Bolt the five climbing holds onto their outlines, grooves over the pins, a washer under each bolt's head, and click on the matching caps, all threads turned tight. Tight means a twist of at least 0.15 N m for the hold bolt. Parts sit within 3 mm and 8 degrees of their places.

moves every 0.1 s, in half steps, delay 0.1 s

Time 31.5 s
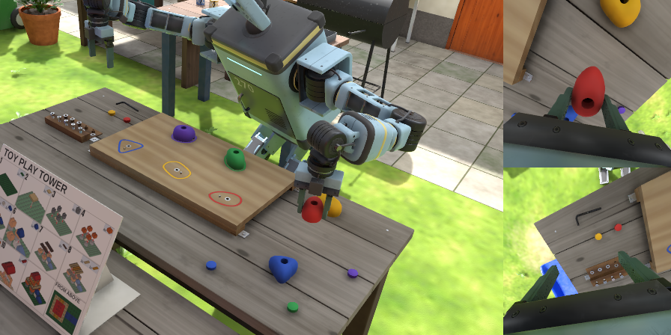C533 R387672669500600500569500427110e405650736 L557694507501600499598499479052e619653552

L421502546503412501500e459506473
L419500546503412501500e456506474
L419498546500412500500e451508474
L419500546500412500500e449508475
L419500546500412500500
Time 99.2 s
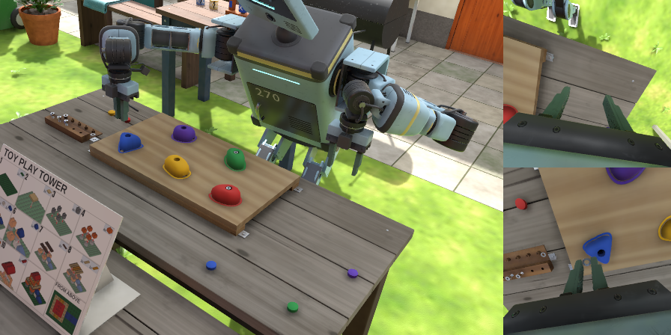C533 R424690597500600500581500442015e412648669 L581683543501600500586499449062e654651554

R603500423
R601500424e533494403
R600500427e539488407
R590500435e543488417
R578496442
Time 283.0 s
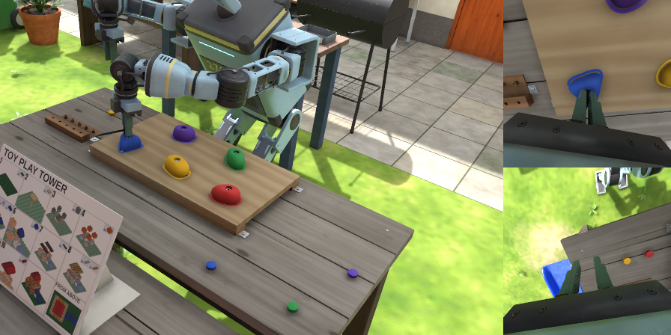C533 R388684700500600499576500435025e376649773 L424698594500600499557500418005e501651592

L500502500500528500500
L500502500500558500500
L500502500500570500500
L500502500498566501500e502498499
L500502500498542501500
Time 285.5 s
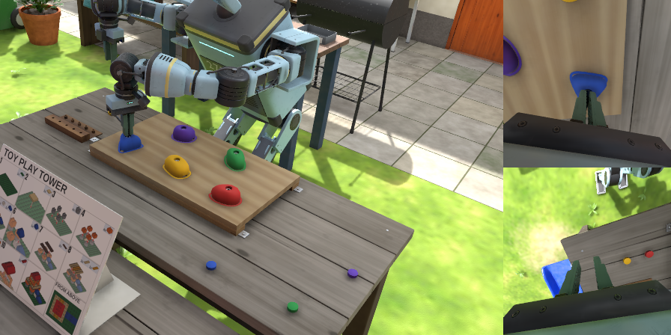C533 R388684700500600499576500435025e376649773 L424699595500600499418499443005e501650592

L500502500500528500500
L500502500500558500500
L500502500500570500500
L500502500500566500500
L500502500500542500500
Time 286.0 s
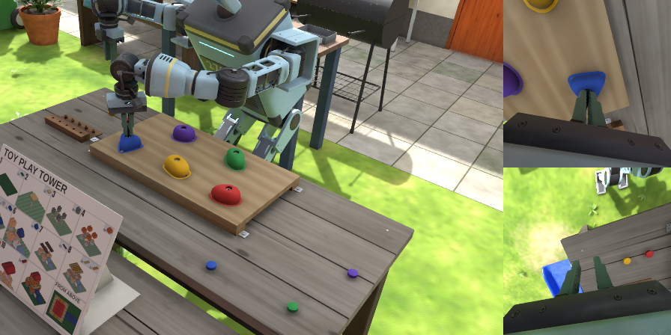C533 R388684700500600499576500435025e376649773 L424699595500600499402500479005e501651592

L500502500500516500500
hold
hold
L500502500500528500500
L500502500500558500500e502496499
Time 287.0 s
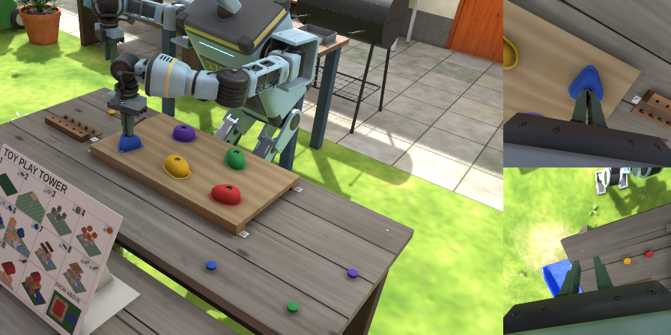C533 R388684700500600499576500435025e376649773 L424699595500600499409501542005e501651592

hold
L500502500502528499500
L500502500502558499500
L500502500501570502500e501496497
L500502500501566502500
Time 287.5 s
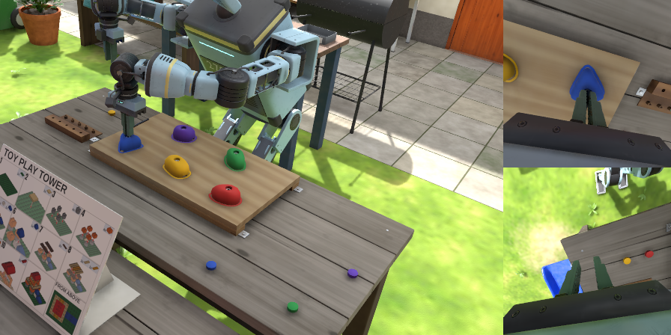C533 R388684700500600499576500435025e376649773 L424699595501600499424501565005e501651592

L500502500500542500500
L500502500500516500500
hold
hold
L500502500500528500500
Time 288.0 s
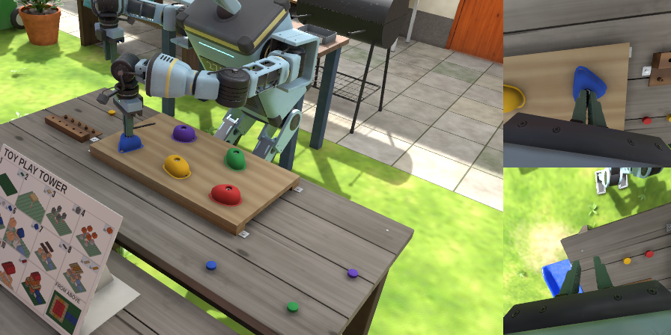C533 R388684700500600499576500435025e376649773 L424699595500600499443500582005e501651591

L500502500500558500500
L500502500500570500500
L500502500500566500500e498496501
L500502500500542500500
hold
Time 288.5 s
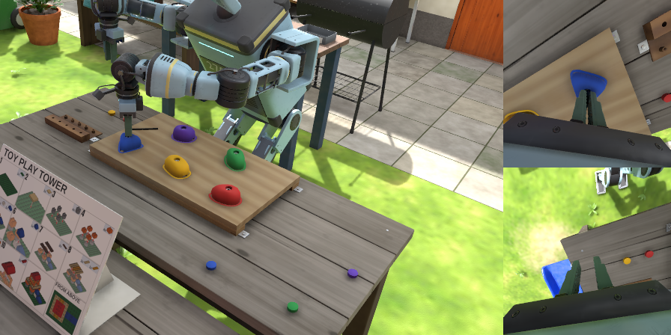C533 R388684700500600499576500435025e376649773 L424699595500600499489501599005e501650591

hold
hold
L500502500502492499500
L500498500502488499500
L500478500499490498500
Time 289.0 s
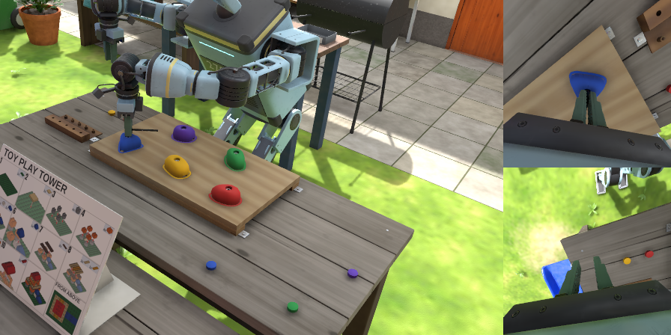C533 R388684700500600499576500435025e376649773 L424699595500600500489500599005e501650591

L500456500500490500500
L500452500500464500500
L500468500500432500500
L500484500500410500500e496488501
L499494498500400500500e498488501
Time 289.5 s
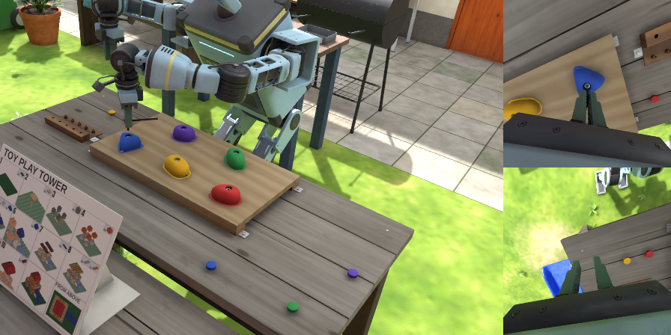C533 R388684700500600499576500435025e376649773 L424691595500600500462500592005e501647592

L499498498500396500500
L500500500500394500500
L500502500500394500500
L500500500500394500500e500494500
L500500500500396500500
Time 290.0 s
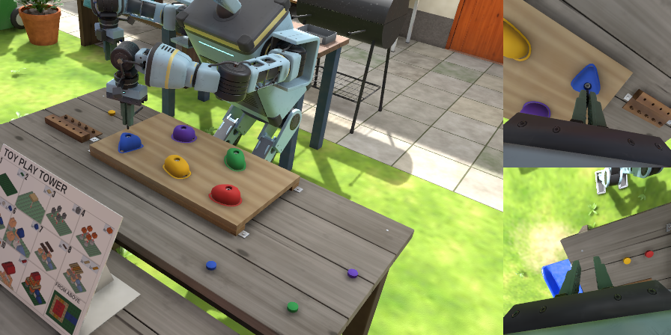C533 R388684700500600499576500435025e376649773 L424690594500600499401500513005e501646592

L500498500500396500500
L500502500502394499500
L499500498502394499500e496498501
L500500500500394500500
L498498501500394500500
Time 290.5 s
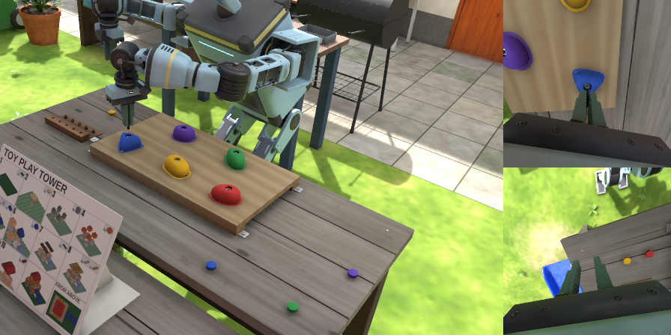C533 R388684700500600500576500435025e376649773 L424690594500600499433499425005e501645592

L500500500500394500500e498496501
L500500500502394499500
L500500500500394500500
L500500500500394500500e498496501
L498500501500396500500
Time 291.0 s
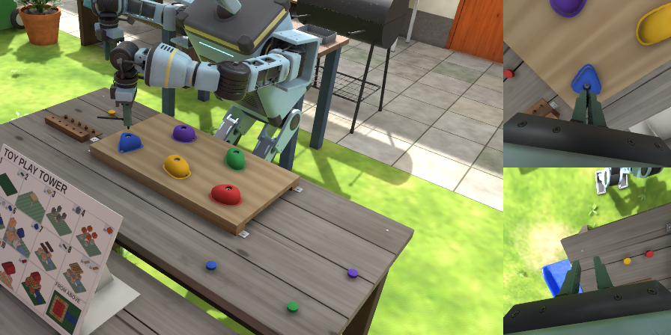C533 R388684700500600500576500435025e376649773 L424690594500600499515499401005e501645592

L498500501500398500500
L500500500500408500500
L500500500500422500500e500498500
L500500500500444500500
L500500500501464502500
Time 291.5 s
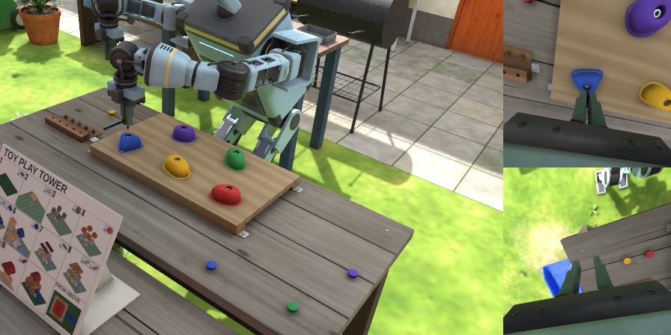C533 R388684700500600499576500435025e376649773 L424690594500600499585499448005e500645592

L500500500501484502500
L500500500500496500500
hold
hold
L500508500500500500500
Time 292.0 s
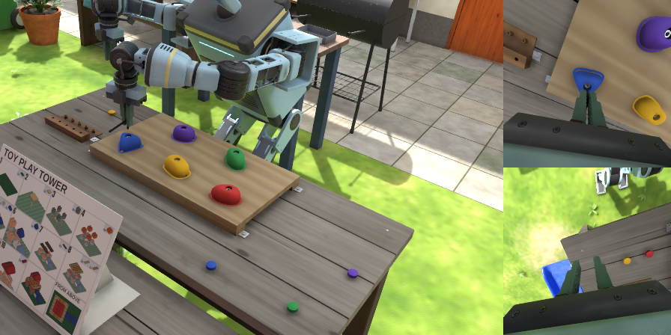C533 R388684700500600499576500435025e376649773 L424690594500600499593500462005e501645592

L500518500
L502530499
L502536499
L499530498
L499520498e502500499
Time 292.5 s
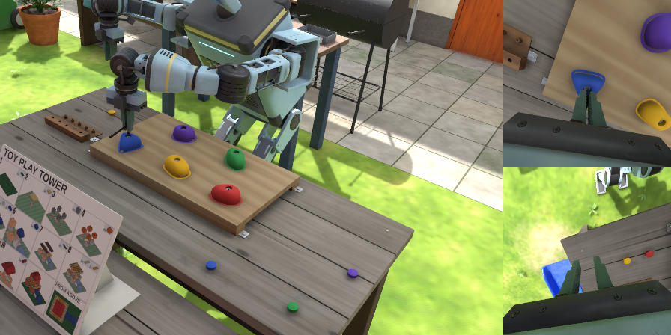C533 R388684700500600499576500435025e376649773 L424696594500600499593500462005e501649592

Le502496499
L500502500
hold
hold
L500500500
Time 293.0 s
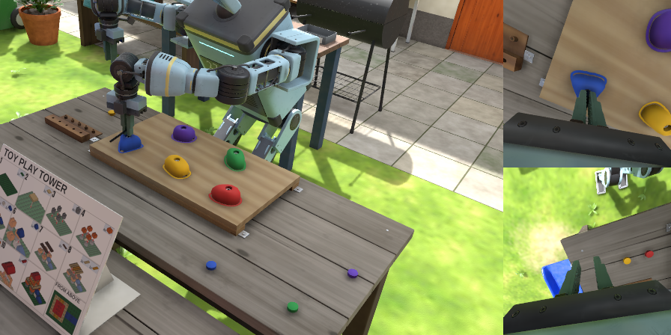C533 R388684700500600499576500435025e376649773 L424698594500600499593500462005e501649592

L500502500
hold
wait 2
L500500500500528500500
L500502500500558500500
L500504500500570500500
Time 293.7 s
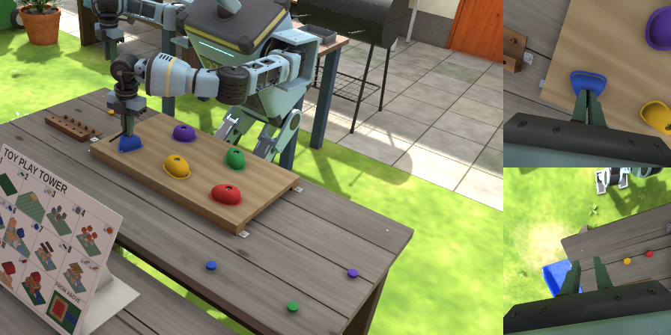C533 R388684700500600499576500435025e376649773 L424699594500600499587500450005e501649592

L498504501500566500500
L500502500500542500500
hold
L500502500
hold
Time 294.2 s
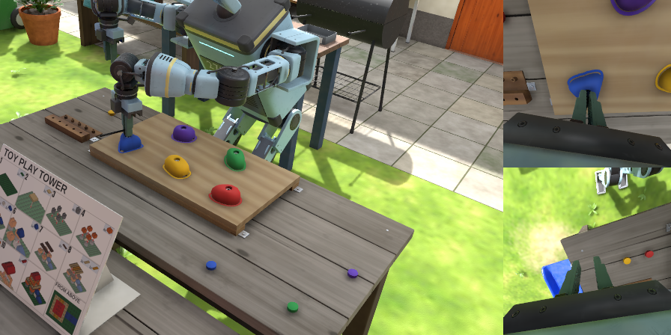C533 R388684700500600499576500435025e376649773 L424699594500600499562500421005e501650592

L500502500500504500500
L500502500500528500500e500494500
L500502500500556500500
L500502500500570500500
L500502500499566498500
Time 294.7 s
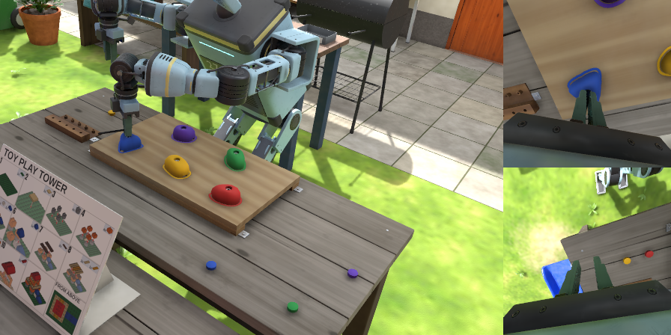C533 R388684700500600499576500435025e376649773 L424699594500600500532500405006e501649592

L500502500497542499500
L500502500498518501500
hold
hold
L500502500499484498500
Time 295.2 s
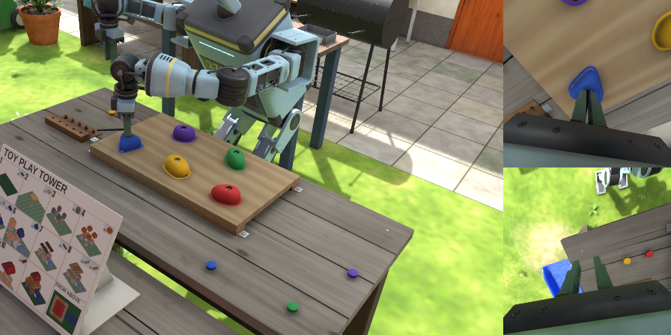C533 R388684700500600499576500435025e376649773 L424699594499600499515500401006e501650592

R505500492499500498497 L500496500499470498500
R530498450489500489500 L500476500500476500500e496482501
R557498405481500478500 L502456506503488501500e506472500
R572496382476500473500 L514458535515486511500e531488481
R573496379476500471500 L526472567530478521500e556514463
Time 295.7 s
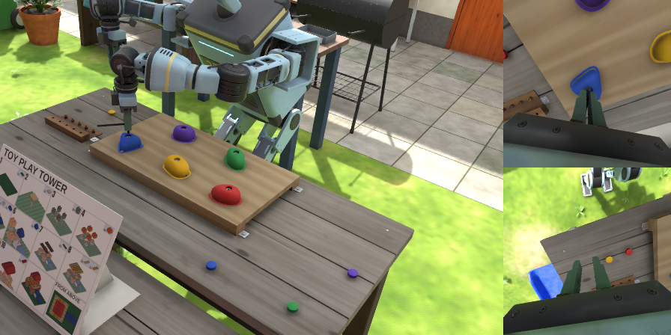C533 R398683683513598488574482436022e372649762 L425692598497600503532504405005e503646590

R575496378474500472500 L536486587538470526500e575534456
R573494379473500470500 L537490595542466526500e583544459
R573492379473500470500 L538488597545466528500e581546466
R571494380476500471500 L537492595545468528500e584552474
R569492385476500473500 L533492586540470525500
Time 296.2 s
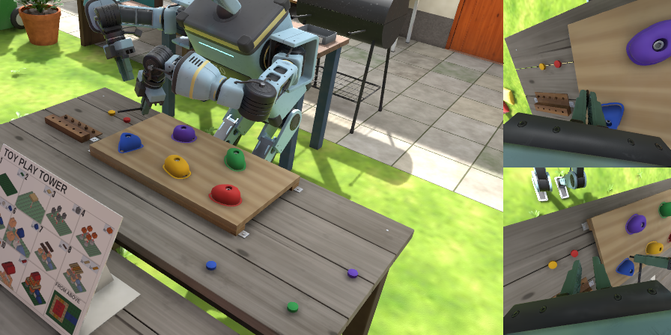C533 R415682654536588469566452443022e370653744 L433689619471591531550542424005e520655582

R564492394475500475500 L529492575535474523500
R552496413479502478500 L524494561529480519500
R540496431485502482500e510518453 L518492547523484515500
R527496453489500487500 L512494532516488509500
R517498472493500492500 L508498520508494505500
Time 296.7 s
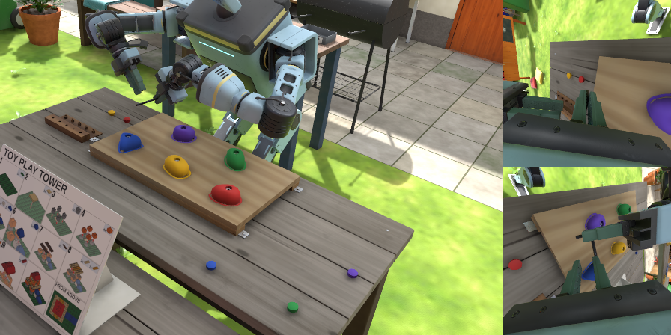C533 R429680631552573455555431452022e372659726 L440688635449573545553568449005e535665579

R508498486 L504498509503498503500
hold
hold
hold
R507510495
R516522487
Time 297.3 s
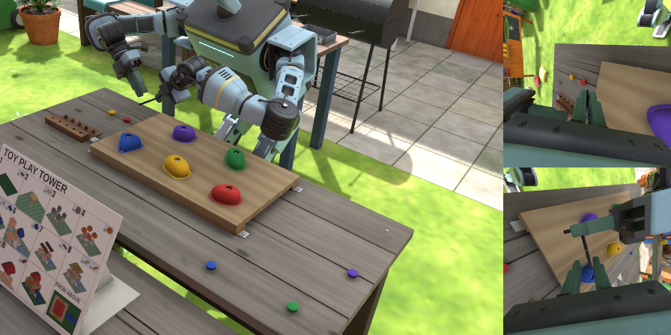C533 R431680628554570453553429454022e373661722 L441687637447571545553570452005e537667579

R521526483
R519524484
R512514491
R503506497500500500478
hold
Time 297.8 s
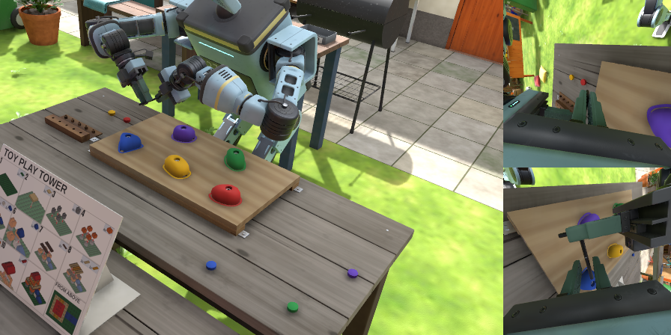C533 R435685625554570454553429454022e374663719 L441687637447571545553570452005e537667579

hold
hold
L500500500500500500516
hold
hold
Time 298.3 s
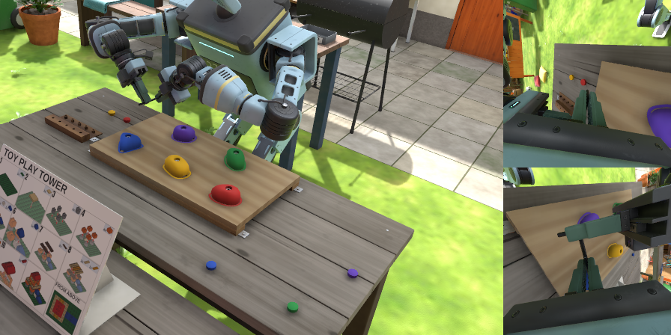C533 R435685625554570454553429454006e374663719 L440687637447571545553570452007e537667579

hold
L505494496500500500540
L527472476499500498500
R498502505499498503500 L556454457496500495500e558464490
R488512530499484515500 L581464443489500489500e576456492
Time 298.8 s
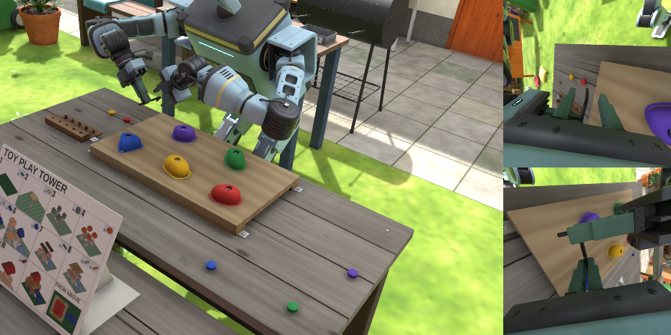C533 R435685625554570454553429454006e374663719 L443685635447572545553570452049e539665578

R478522558499470530500 L593486440484500481500
R470524567497458542500 L598502438479500474500
R470524565498450546500 L602508437476500473500
R471520563499448548500 L605510433476500473500
R472520560500448549500 L605508433478500472500
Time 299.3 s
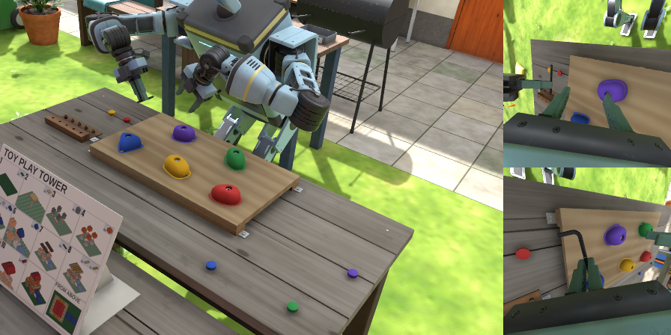C533 R429691638544583466581447475006e373660725 L467681619460586533564552443061e559656578

R470520561505444545500e497470508 L604508436478500470500e565476513
R471518563509442539500 L604508436476500471500
R469516564512440536500 L605506433476500473500
R469518564514440535500 L605506433476500473500
R469524564515442533500 L605506433476500471500
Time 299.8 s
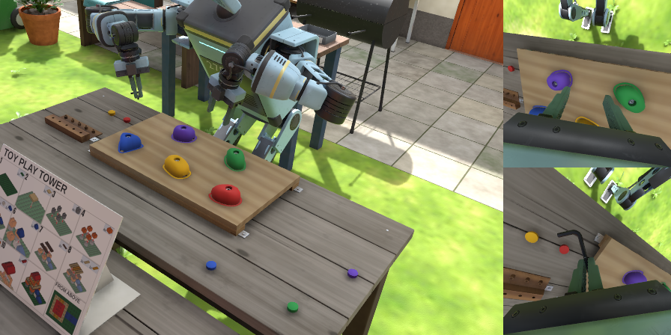C533 R422696655520597486596484522006e372654728 L495682602482597514573522436061e577651582

R470532565511444528500 L598504438478500472500
R469548570507448519500e492508550 L562502461486500482500
R470566572504456509500 L522500485
R475574557501468504500
R485574538501480502500
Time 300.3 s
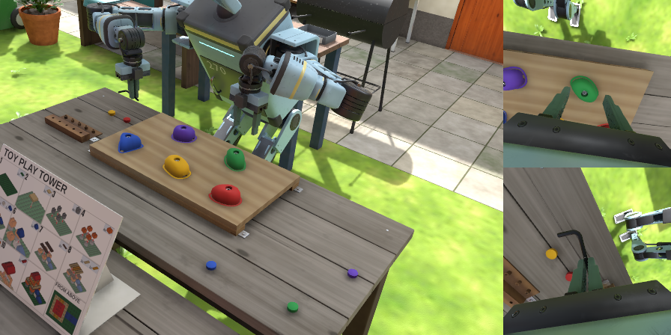C533 R413709675501600499574500567006e370658741 L514683589500600499575500434061e588651587

R494556517500490500500
R500534506
R500516500
hold
hold
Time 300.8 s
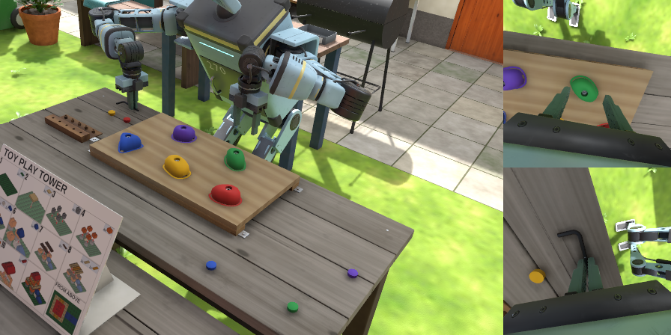C533 R412719678501600499569500572006e371662744 L514683589500600499575499434061e587651587

R499502498500500500512
hold
hold
hold
R503484501
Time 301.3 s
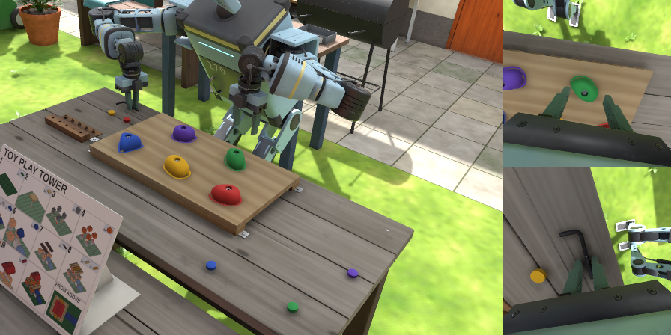C533 R411719678501600499569500572017e371662744 L514683589500600499575499434061e587651587

R503452501
R500416500e499458496
R500394500e498446494
R486398503500512500524e500448504 Le503496501
R464422507500532500500
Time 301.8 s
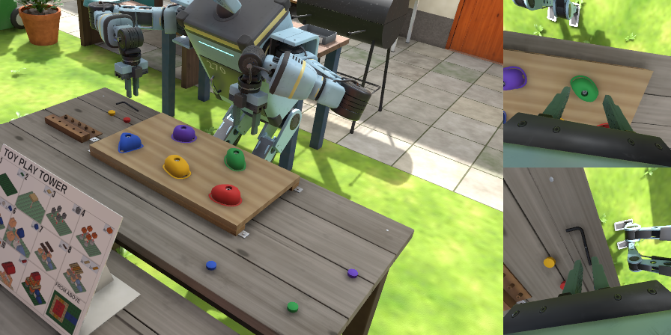C533 R411701678500600499570500572018e370652744 L514683589500600499575499434061e587651587

R437452514500558500500
R414482521502580499500 L500502500
R399496522500592500500
R395500524500594500500
R396500525500594500500e508500548
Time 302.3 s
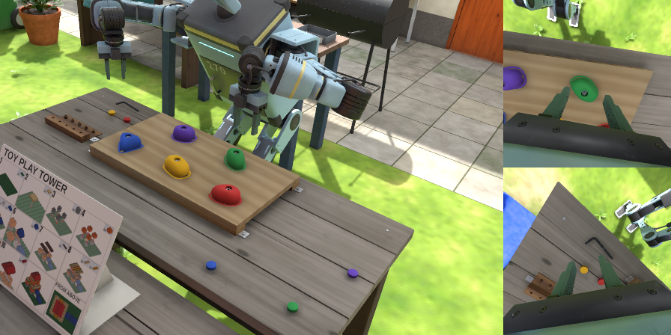C533 R391692683500600499599500515042e371650758 L514683589500600499575499434061e588650587

R395500524501594502500e508496542
R419500519501574502500e506494526
R461502509501536502500e502496512
Re500504500
hold
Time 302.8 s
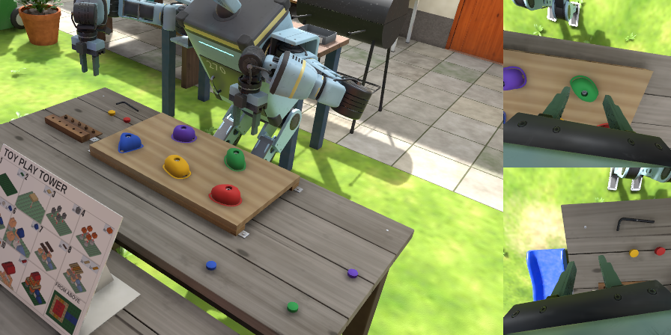C533 R372693687500600500590500456042e373649764 L514683589500600499575499434061e588650587

hold
hold
B500501499
B501505498
B503510496
